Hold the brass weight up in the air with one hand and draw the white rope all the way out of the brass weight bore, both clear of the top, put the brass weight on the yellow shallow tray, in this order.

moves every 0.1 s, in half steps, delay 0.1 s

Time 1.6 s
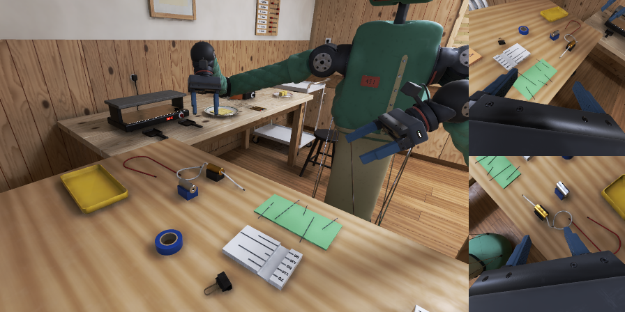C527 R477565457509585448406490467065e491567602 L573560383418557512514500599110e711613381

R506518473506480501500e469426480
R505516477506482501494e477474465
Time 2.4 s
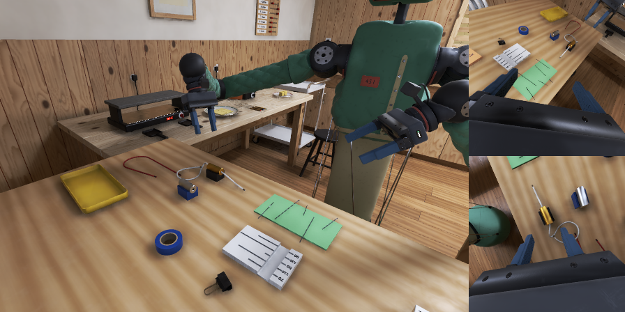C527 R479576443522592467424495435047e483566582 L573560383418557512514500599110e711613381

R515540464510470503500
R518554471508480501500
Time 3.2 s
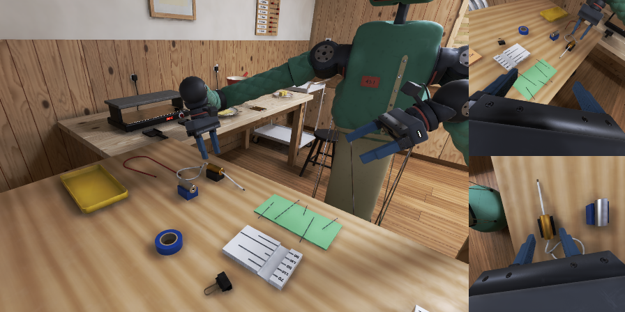C527 R484593435527594478437500422047e483577567 L573560383418557512514500599110e711613380

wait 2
R502494502 L504496499
R505492503
hold
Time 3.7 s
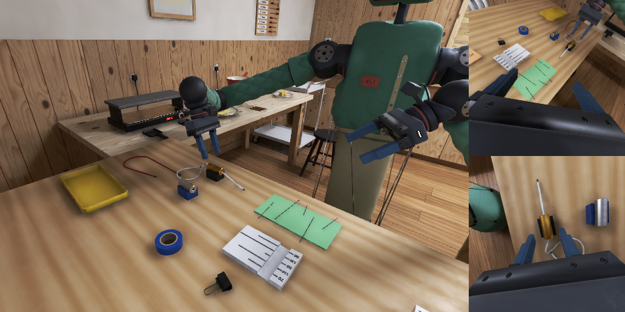C527 R484592435527594478437500422047e483577567 L573560383418557512514500599110e711613380

L502498502
hold
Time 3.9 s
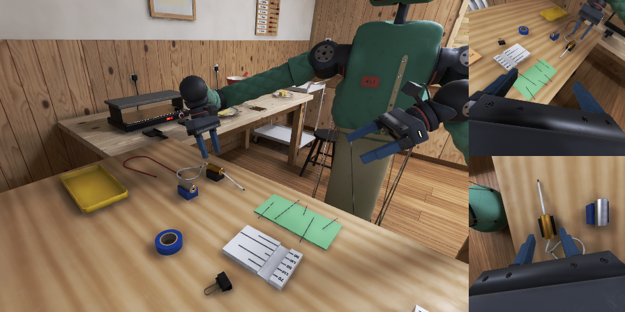C527 R484592435527594478437500422047e483576567 L573560383418557512514500599110e711613380

R502496500500500500495
R504502499
R506512497500500502489
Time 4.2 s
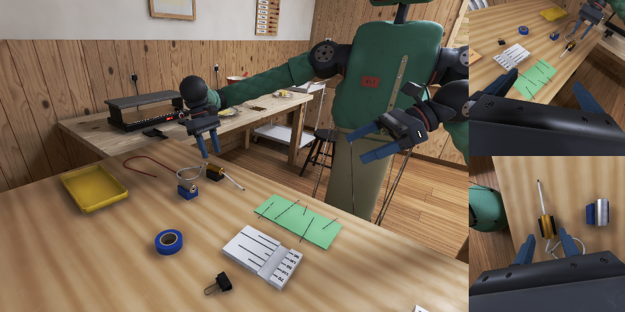C527 R484592435527594478437500422047e483576567 L573560383418557512514500599110e711613380

R511524492
R515534490500498500500
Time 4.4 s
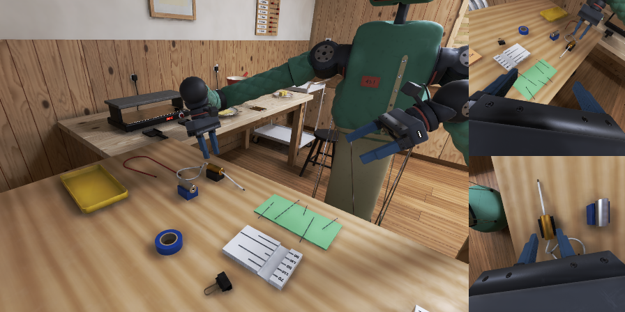C527 R484593435526594479437500422036e483577567 L573560383418557512514500599110e711613380

R515538490
R513534492500500500500e510526486
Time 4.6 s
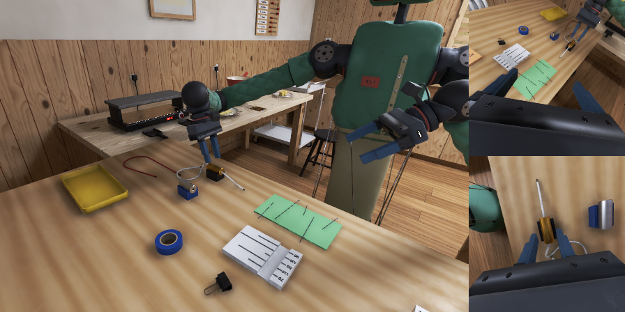C527 R485596434526594479437500422036e484578566 L573560383418557512514500599110e711613380

R511526494e510526486
R508516497
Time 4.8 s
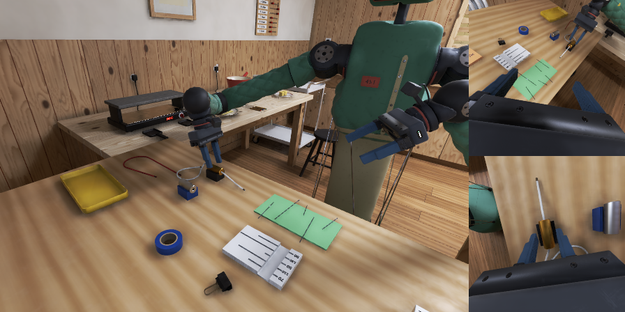C527 R486600433527594479438500422036e484580566 L573560383418557512514500599110e711613380

R506510497
hold
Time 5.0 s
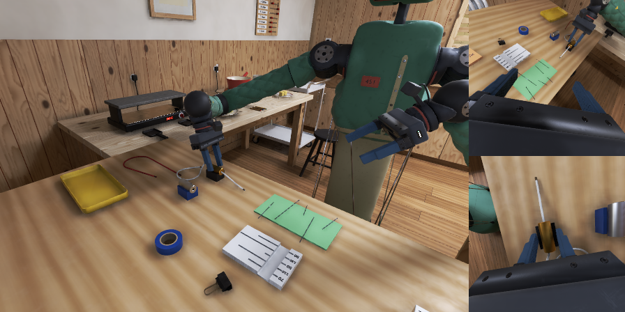C527 R487603432526594479438500422036e485582566 L573560383418557512514500599110e711613380

R502498502
R502498502500500500463
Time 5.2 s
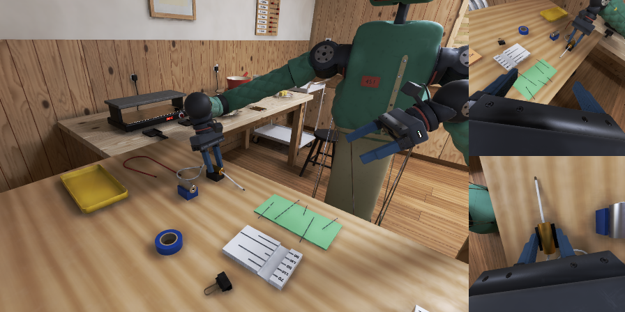C527 R488604432526594479438500422036e485582565 L573560383418557512514500599110e711613380

hold
hold
